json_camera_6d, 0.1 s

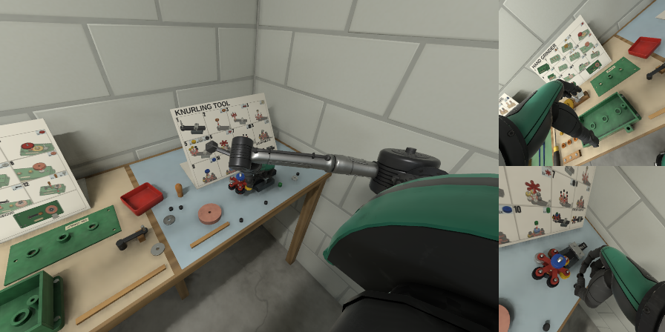R 18 54 626, 0 75 66, 48 -58 66, 1, tips 17 34 106, 20 56 108, 7 45 63, -10 43 56, -22 42 51. L -469 151 208, -4 79 61, 61 50 -61, 96, tips 15 12 123, 21 -106 124, 4 -106 125, -13 -107 122, -28 -104 102. Base. Head -38 34. Camera 1369, 4 -79 -61
{"right": {"position": [0.018, 0.054, 0.626], "rotation": [-0.879, -0.316, 0.356, 0.476, -0.580, 0.661], "gripper": 0.001, "thumb": [0.017, 0.034, 0.106], "index": [0.020, 0.056, 0.108], "middle": [0.007, 0.045, 0.063], "ring": [-0.010, 0.043, 0.056], "little": [-0.022, 0.042, 0.051]}, "left": {"position": [-0.469, 0.151, 0.208], "rotation": [0.791, -0.345, 0.505, 0.610, 0.502, -0.613], "gripper": 0.096, "thumb": [0.015, 0.012, 0.123], "index": [0.021, -0.106, 0.124], "middle": [0.004, -0.106, 0.125], "ring": [-0.013, -0.107, 0.122], "little": [-0.028, -0.104, 0.102]}, "base": [0.000, 0.000, 0.000], "head": [-0.657, 0.598]}

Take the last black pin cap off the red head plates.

{"right": {"position": [0.024, 0.097, 0.645], "rotation": [-0.877, -0.317, 0.360, 0.480, -0.578, 0.660], "gripper": 0.001, "thumb": [0.019, 0.041, 0.102], "index": [0.020, 0.049, 0.104], "middle": [0.007, 0.045, 0.063], "ring": [-0.010, 0.043, 0.056], "little": [-0.022, 0.042, 0.052]}, "left": {"position": [-0.469, 0.151, 0.209], "rotation": [0.791, -0.344, 0.505, 0.610, 0.502, -0.613], "gripper": 0.096, "thumb": [0.015, 0.012, 0.123], "index": [0.021, -0.106, 0.124], "middle": [0.004, -0.106, 0.125], "ring": [-0.013, -0.107, 0.122], "little": [-0.028, -0.104, 0.102]}, "base": [0.000, 0.000, 0.000], "head": [-0.654, 0.597]}
